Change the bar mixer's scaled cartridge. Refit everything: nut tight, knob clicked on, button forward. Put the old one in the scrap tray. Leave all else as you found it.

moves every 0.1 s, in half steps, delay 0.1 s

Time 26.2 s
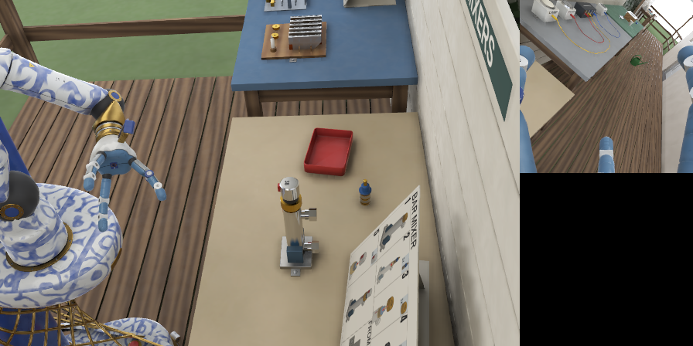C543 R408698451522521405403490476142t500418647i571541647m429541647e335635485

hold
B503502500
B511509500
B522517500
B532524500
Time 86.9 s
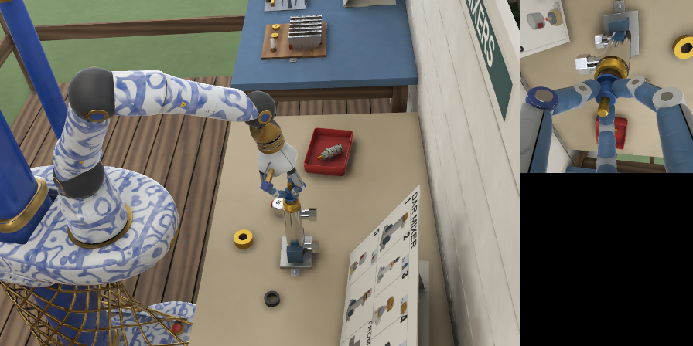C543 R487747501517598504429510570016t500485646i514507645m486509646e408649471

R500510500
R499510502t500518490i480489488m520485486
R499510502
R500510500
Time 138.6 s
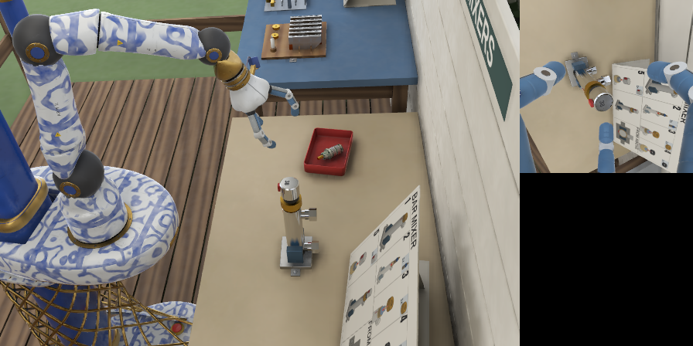C543 R481714520540591508570476433090t500447646i546527647m454526647e377635500

hold
hold
hold
hold
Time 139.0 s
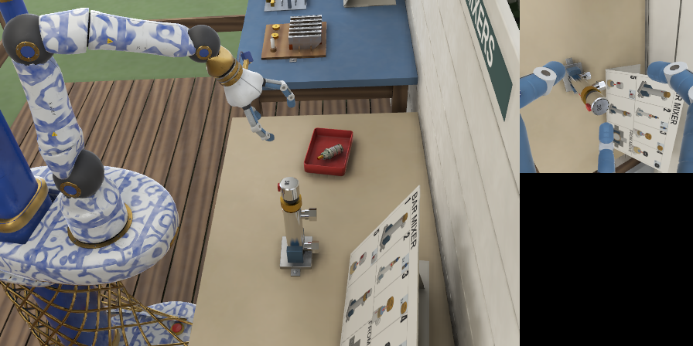C543 R480711523546588510570471434090t500447646i546527647m454526647e374635501

hold
hold
hold
hold
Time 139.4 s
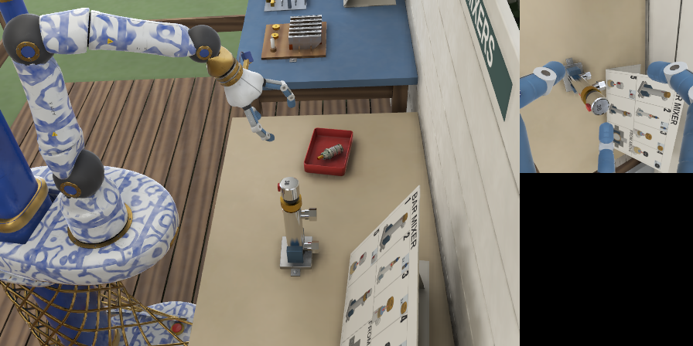C543 R480711523546588510570471434090t500447646i546527647m454526647e374635501

hold
hold
hold
hold
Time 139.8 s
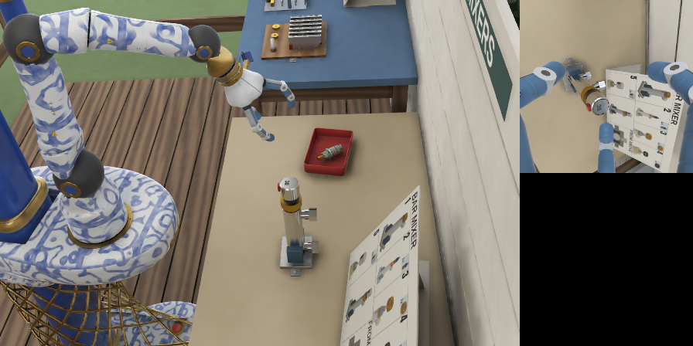C543 R480711523546588510570471434090t500447646i546527647m454526647e374635501

done
